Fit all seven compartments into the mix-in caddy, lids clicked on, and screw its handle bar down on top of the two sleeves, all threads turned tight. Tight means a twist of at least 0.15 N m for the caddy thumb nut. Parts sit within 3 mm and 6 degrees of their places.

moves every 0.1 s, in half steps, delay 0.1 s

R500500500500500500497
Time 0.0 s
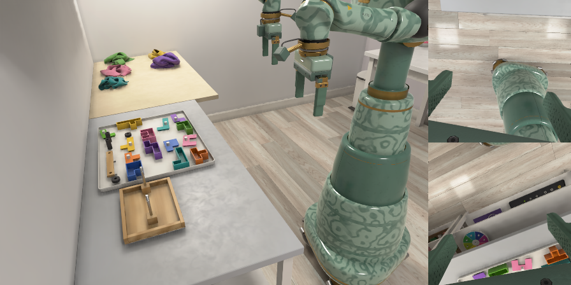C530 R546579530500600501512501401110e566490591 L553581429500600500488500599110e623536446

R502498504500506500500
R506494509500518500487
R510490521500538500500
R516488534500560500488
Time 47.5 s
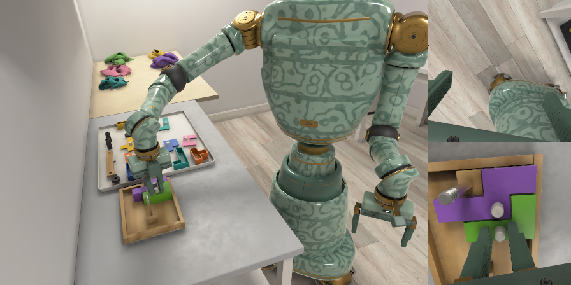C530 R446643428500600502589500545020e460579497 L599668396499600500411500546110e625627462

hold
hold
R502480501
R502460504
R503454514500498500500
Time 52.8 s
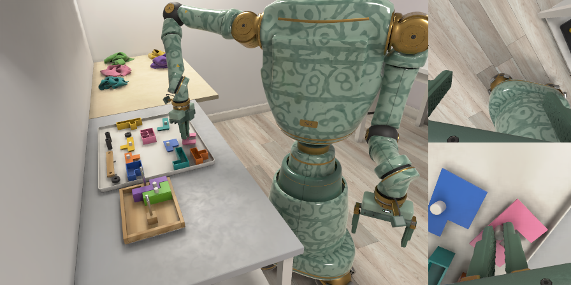C530 R461644516500600500550500587011e460538564 L599668396500600500411500546110e625628462

R495424504500484500500
R487438506500464500500
R479458510501442498500
R471476512501424498500
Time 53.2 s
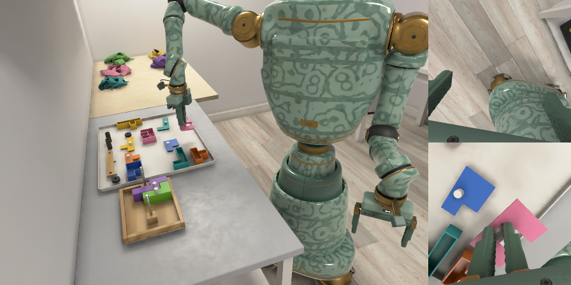C530 R459630517500600501532500595011e466526568 L599668396499600500411500546110e625627462

R465486513500412500500
R464494515500408500500
R463498516500408500500
R464500515500408500500e499496497
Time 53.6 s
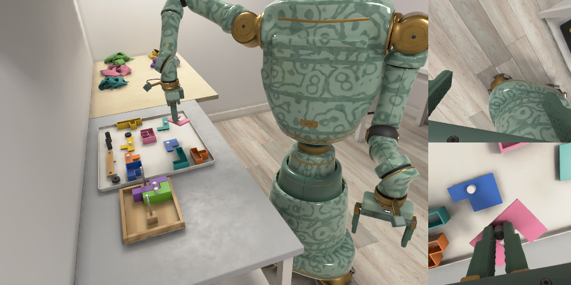C530 R452628520500600501469499595011e467521566 L599668396499600500411500546110e625627462

R464502515499406502500
R464506515502406501500
R464506515502406501500
R464506515500406500500
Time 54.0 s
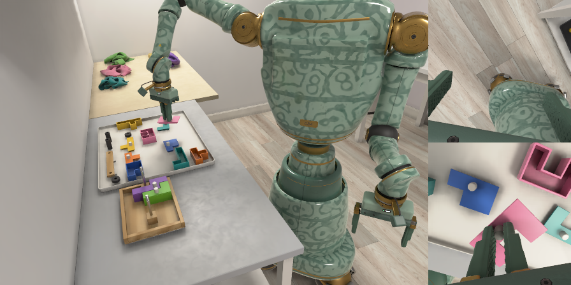C530 R444629523500600501416499554011e467520565 L599668396499600500411499546110e625627462

R464506515500406500500
R464508515502406501500
R464508515502406501500
R464506515500406500500e495516504
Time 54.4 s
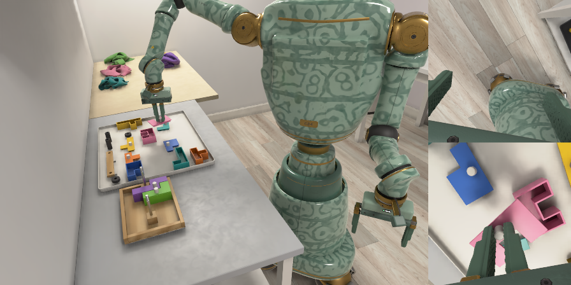C530 R436630525499600501401499489011e465521564 L599668396499600500411500546110e625627462

R464506515500406500500
R464506515500406500500
R464508515502408501500
R465506513502414501500
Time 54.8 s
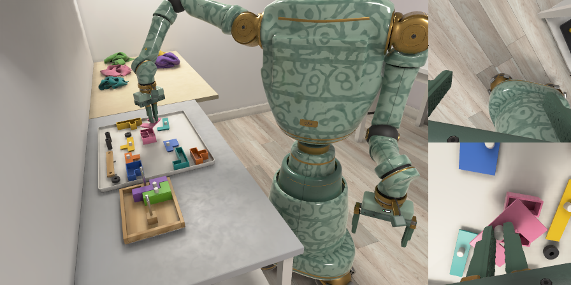C530 R428632529499600501430500428011e464525564 L599668396499600500411500546110e625627462

R471506512500422500500
R479504510500444500500
R488502507502466501500
R493500503502482501500
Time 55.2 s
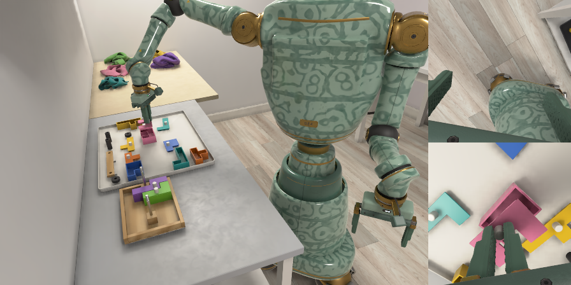C530 R423633531499600500472500404011e463528564 L599668396499600500411500546110e625627462

hold
hold
hold
R504506498
R505516496498500499500
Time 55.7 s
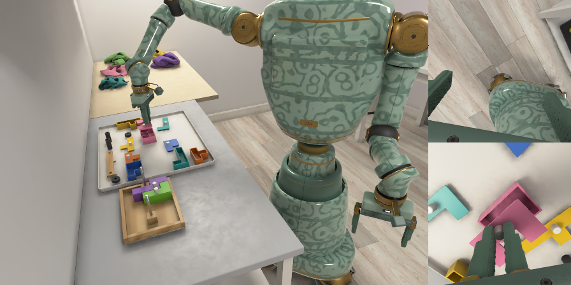C530 R422633531499600501477501403011e462528564 L599668396499600500411500546110e625627462

R507524493
R508526491
R508524491
R504518493
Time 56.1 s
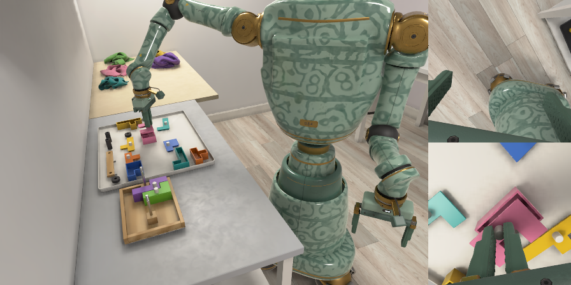C530 R423638530499600500477500403011e461531563 L599668396499600500411500546110e625627462

R502512497
R501508498
R502506501
R501504503
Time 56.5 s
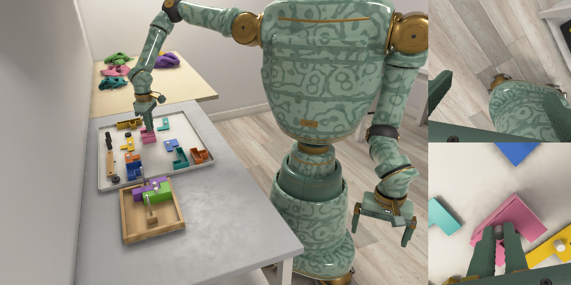C530 R424641528499600500477500403011e460533562 L599668396499600500411500546110e625627462

R499502502
R500500500
hold
hold
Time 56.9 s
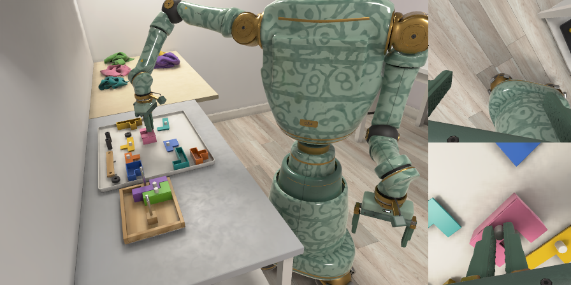C530 R424642529499600500477500403011e460534562 L599668396499600500411500546110e625627462

R500504500
R500508500
R500510500
R500512500
R500514500
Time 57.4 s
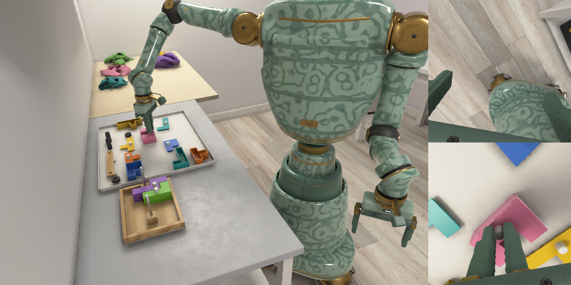C530 R424643529499600500477500403011e459535562 L599668396499600500411499546110e625627462

R500516500
R500516500
hold
hold
R500484500
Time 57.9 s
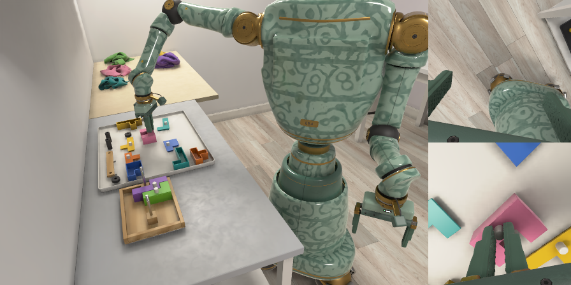C530 R424643529499600500477500403011e459535562 L599668396499600500411499546110e626627462

R500452500498502499500
R500422493500508500500e522456514
R502414482500516500500
R500426460500538500500
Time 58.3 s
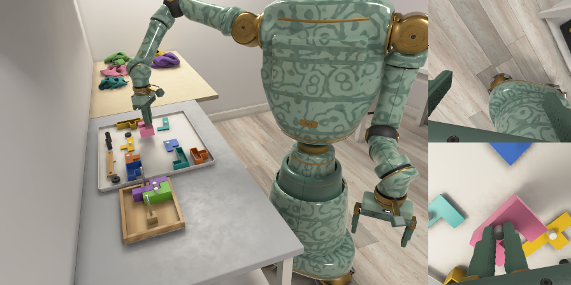C530 R424632528499600500474500404011e462529563 L599668396499600500411499546110e625627462

R498442434501560498500
R499456413501576498500
R500464402500588500500
R500472397499594502500
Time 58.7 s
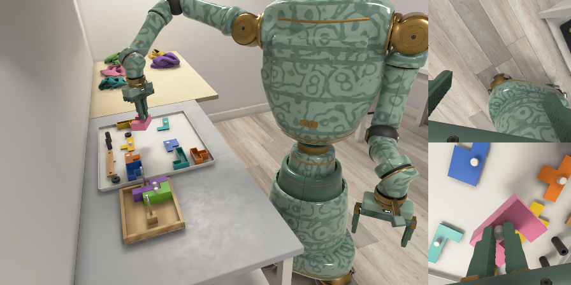C530 R423620513500600502433501426011e462527561 L599668396499600500411500546110e625628462

R499476396499594502500
R498480408497584501500e471608479
R497484421497574501500
R497486424499574502500
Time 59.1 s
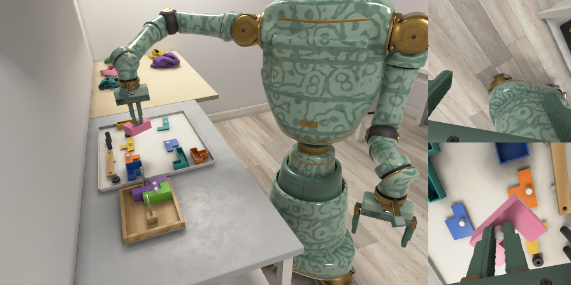C530 R423616492500600501402500481011e455542556 L599668396500600500411500546110e625628462

R499488413500584500500
R502484396500590500500e484572394
R502482388502592501500e482522390
R500482390501592503500e485496395
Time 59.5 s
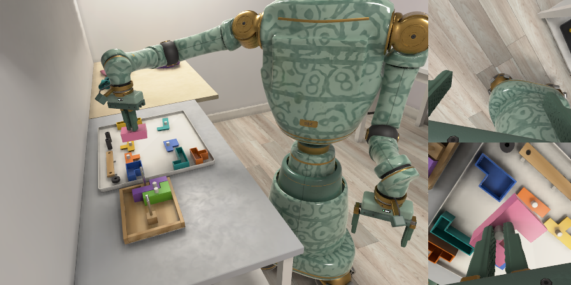C530 R423613473501600501409501542011e452568541 L599668396500600500411500546110e625627462

R499486392501594503500e492486396
R498488394499594502500e496478397
R498492394499594502500e503474397
R499496396501592503500e510470397
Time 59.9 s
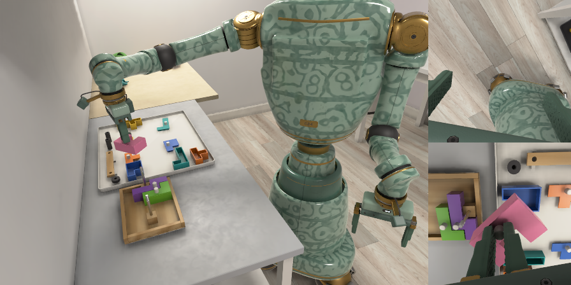C530 R423611450502600502458499591011e450566518 L599668396500600500411500546110e625627462

R500496402501586503500e518468399
R497496417499574502500e524476413
R498498441498552503500e522486438
R499500466498530503500e514490461
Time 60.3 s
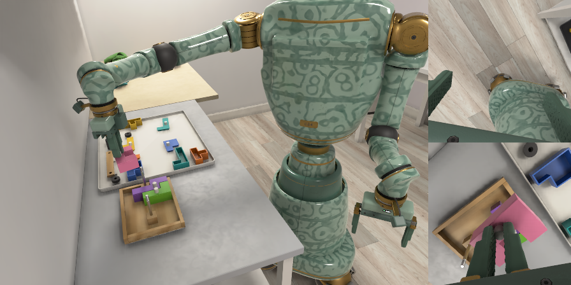C530 R423611431502600501516498599011e454561497 L599668396499600500411499546110e625628462

R497498486499514502500
hold
hold
hold
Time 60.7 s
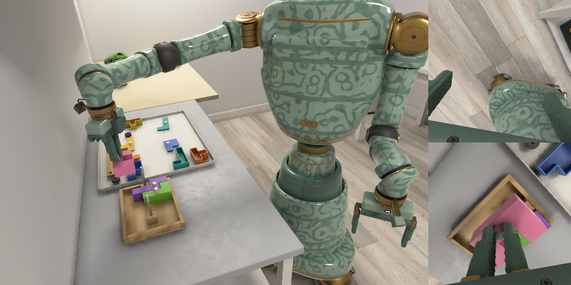C530 R423611428501600501525499597011e457559491 L599668396499600500411500546110e625627462

R501506503
R502516501
R500530500
R500544500
R502554501
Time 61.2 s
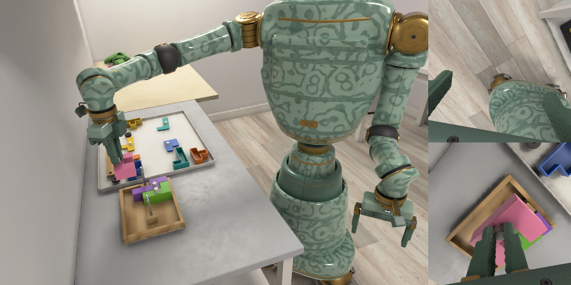C530 R423614428501600501525499597011e457561491 L599668396499600500411500546110e625627462

R502558501
R502556501
R502550501
R500536500
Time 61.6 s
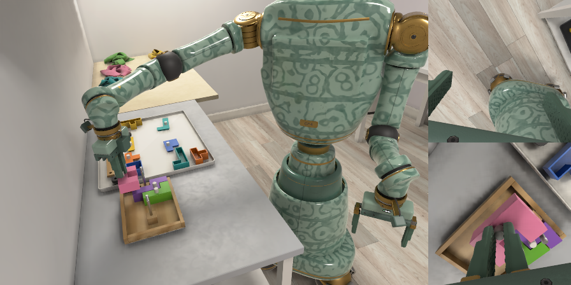C530 R423627428501600501525499597011e458567490 L599668396499600500411500546110e625627462

R500522500
hold
hold
hold
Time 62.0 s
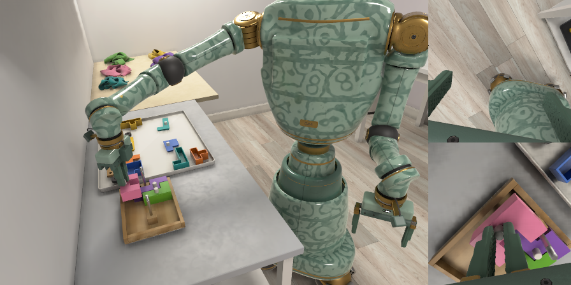C530 R423633428501600501525499597011e460570490 L599668396499600500411499546110e625627462

hold
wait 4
R502500501500498500500
R502502501
R502504501
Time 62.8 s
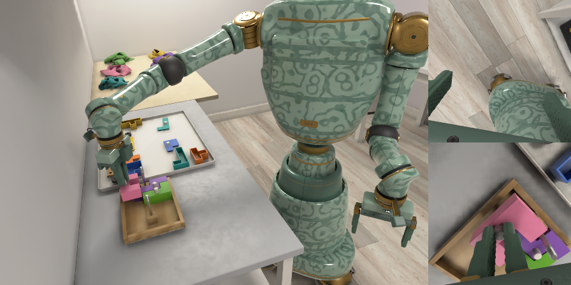C530 R423633428501600501524499597011e460570490 L599668396499600500411500546110e625627462

R502506501
R500508500
R500508500
R502508501
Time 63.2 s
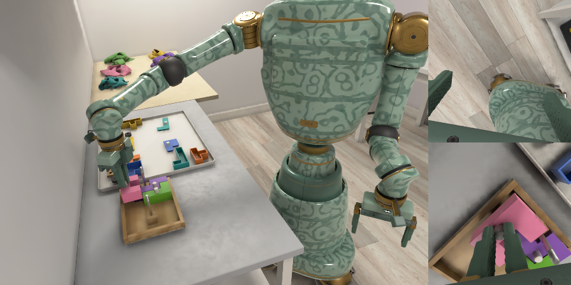C530 R423634428501600501524499597011e460570489 L599668396499600500411500546110e625627462

R502508501
R500508500
R500508500
R502508501
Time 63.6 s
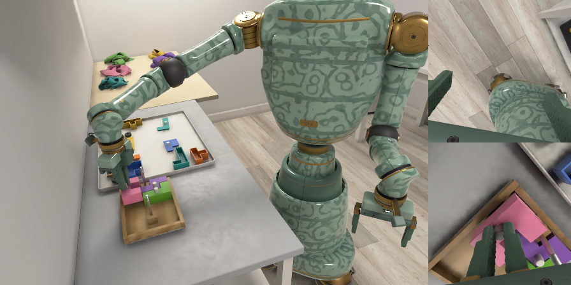C530 R423636428501600501524499597011e460571489 L599668396499600500411500546110e625627462

R502508501
R500508500
R500508500
R501508503
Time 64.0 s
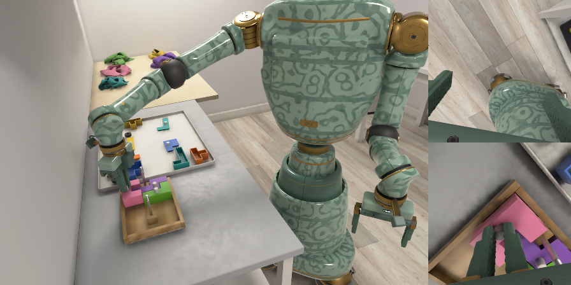C530 R423638428501600501524499597011e461572488 L599668396499600500411500546110e625627462

R502508501
R500508500
R500508500
R500506500
